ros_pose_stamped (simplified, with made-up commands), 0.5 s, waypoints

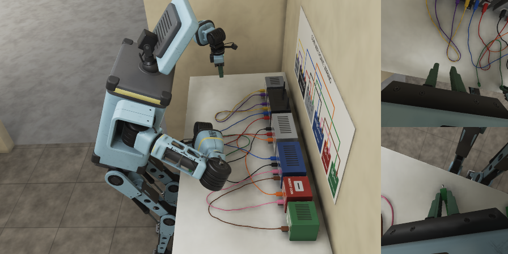R 229 -105 806, -29 -20 -94, -55 84 -1, 14. L 376 350 1023, 8 0 -100, 0 -100 0, 28. Base. Camera 391 -1251 2042, -10 75 -65, 99 5 -9
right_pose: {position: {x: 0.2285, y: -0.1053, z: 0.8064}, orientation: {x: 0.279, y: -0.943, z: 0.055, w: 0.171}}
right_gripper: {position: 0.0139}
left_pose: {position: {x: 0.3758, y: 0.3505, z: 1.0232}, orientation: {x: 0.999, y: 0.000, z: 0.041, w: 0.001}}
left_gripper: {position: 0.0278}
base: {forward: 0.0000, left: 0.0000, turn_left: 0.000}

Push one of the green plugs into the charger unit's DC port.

right_pose: {position: {x: 0.2452, y: -0.0978, z: 0.8759}, orientation: {x: 0.041, y: -0.983, z: 0.011, w: 0.176}}
right_gripper: {position: 0.0000}
left_pose: {position: {x: 0.3757, y: 0.3505, z: 1.0233}, orientation: {x: 0.999, y: -0.001, z: 0.047, w: 0.003}}
base: {forward: 0.0000, left: 0.0001, turn_left: 0.000}
